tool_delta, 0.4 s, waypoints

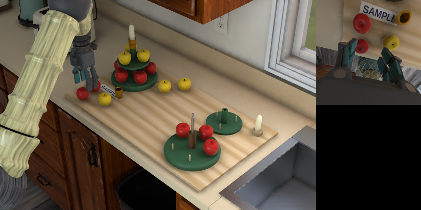R -306 1101 1672, 0 100 -1, 67 -1 -74, 67. Camera 2112, -1 59 81, 100 2 0

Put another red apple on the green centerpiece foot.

R492476514501500500500
